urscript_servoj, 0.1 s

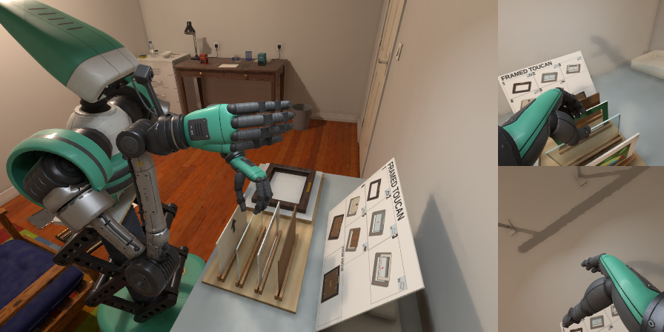R joints 46 17 9 139 15 -81 76, 508 -250 1288, 83 54 -12, 55 -76 35, 96, tips 15 -12 123, 21 106 124, 4 106 125, -13 107 122, -28 104 102. L joints 69 14 -62 105 42 -66 60, 473 -174 990, -5 -47 -88, -89 43 -18, 24, tips 15 -28 124, 21 -66 125, 4 -66 125, -12 -67 122, -27 -69 109. Torso joints 224. Base. Camera 492 -681 1463, -3 83 -56, 100 0 -4
servoj([0.8012, 0.2944, 0.1648, 2.4315, 0.2697, -1.4104, 1.3303]) # right
rq_move(0) # right
set_thumb([0.015, -0.012, 0.123]) # right
set_index([0.021, 0.106, 0.124]) # right
set_middle([0.004, 0.106, 0.125]) # right
set_ring([-0.013, 0.107, 0.122]) # right
set_little([-0.028, 0.104, 0.102]) # right
servoj([1.2098, 0.2435, -1.0841, 1.8401, 0.7384, -1.1598, 1.0436]) # left
rq_move(192) # left
set_thumb([0.015, -0.028, 0.124]) # left
set_index([0.021, -0.066, 0.125]) # left
set_middle([0.004, -0.066, 0.125]) # left
set_ring([-0.012, -0.067, 0.122]) # left
set_little([-0.027, -0.069, 0.109]) # left
set_torso([0.224])
set_base([0.000, 0.000, 0.0000])

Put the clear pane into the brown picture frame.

servoj([1.2099, 0.2424, -1.0882, 1.8318, 0.7458, -1.1570, 1.0292]) # left
set_thumb([0.015, -0.028, 0.125]) # left
